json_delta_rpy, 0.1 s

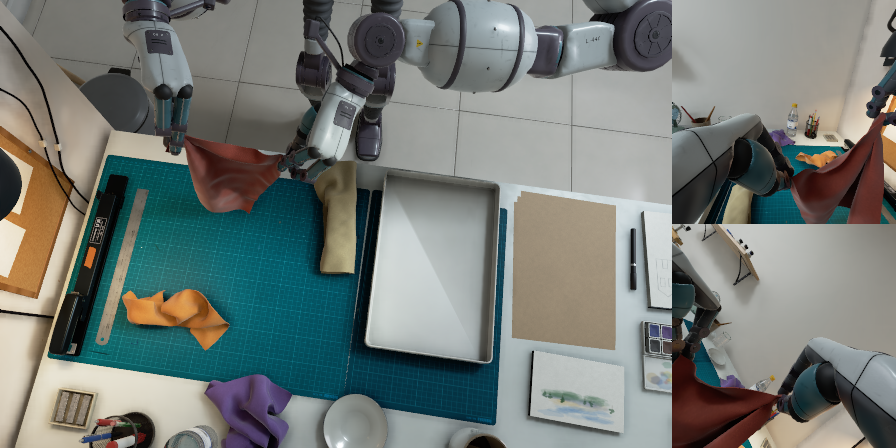R 612 -216 333, 63 -6 -78, 70 47 54, 0, tips 19 50 153, 25 68 155, 9 56 78. L 581 -46 229, 26 -58 -77, -96 -21 -17, 0, tips 19 -49 154, 30 -61 154, 6 -60 153. Base. Camera 924 79 1038, -29 -3 -96, -14 99 1

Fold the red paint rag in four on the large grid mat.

{"right": {"position": {"x": -1.5, "y": -5.0, "z": -2.6}, "rotation": {"roll": 1.5, "pitch": 1.4, "yaw": -1.4}}, "left": {"position": {"x": 0.4, "y": -1.2, "z": 3.8}, "rotation": {"roll": 1.4, "pitch": 0.3, "yaw": 0.1}}}
